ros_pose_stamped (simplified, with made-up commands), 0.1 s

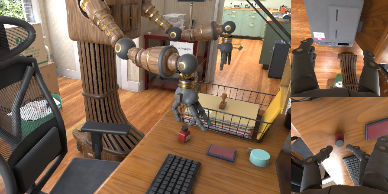R 679 -480 96, 3 -1 -100, 98 -22 3, 35, tips 0 -27 145, 23 98 133, 0 26 147, -23 96 135. L 699 237 138, 0 0 -100, 0 -100 0, 126, tips 0 76 145, 23 -74 147, 0 -74 147, -23 -74 147. Camera 906 -1274 572, -41 81 -42, 89 45 0
right_pose: {position: {x: 0.6794, y: -0.4803, z: 0.0958}, orientation: {x: 0.780, y: 0.625, z: 0.009, w: 0.014}}
right_gripper: {position: 0.0354}
right_thumb: {thumb_x: 0.0000, thumb_y: -0.0275, thumb_z: 0.1449}
right_index: {index_x: 0.0230, index_y: 0.0983, index_z: 0.1329}
right_middle: {middle_x: 0.0000, middle_y: 0.0257, middle_z: 0.1469}
right_ring: {ring_x: -0.0230, ring_y: 0.0958, ring_z: 0.1350}
left_pose: {position: {x: 0.6986, y: 0.2369, z: 0.1379}, orientation: {x: -1.000, y: 0.000, z: 0.000, w: 0.000}}
left_gripper: {position: 0.1261}
left_thumb: {thumb_x: 0.0000, thumb_y: 0.0757, thumb_z: 0.1449}
left_index: {index_x: 0.0230, index_y: -0.0741, index_z: 0.1465}
left_middle: {middle_x: 0.0000, middle_y: -0.0741, middle_z: 0.1465}
left_ring: {ring_x: -0.0230, ring_y: -0.0741, ring_z: 0.1465}

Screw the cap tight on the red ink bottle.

right_pose: {position: {x: 0.6811, y: -0.4806, z: 0.0992}, orientation: {x: 0.626, y: 0.779, z: 0.013, w: 0.008}}
right_gripper: {position: 0.0351}
right_thumb: {thumb_x: 0.0000, thumb_y: -0.0270, thumb_z: 0.1448}
right_index: {index_x: 0.0230, index_y: 0.1027, index_z: 0.1286}
right_middle: {middle_x: 0.0000, middle_y: 0.0258, middle_z: 0.1469}
right_ring: {ring_x: -0.0230, ring_y: 0.0997, ring_z: 0.1315}
left_pose: {position: {x: 0.6985, y: 0.2369, z: 0.1379}, orientation: {x: -1.000, y: 0.000, z: 0.000, w: 0.000}}
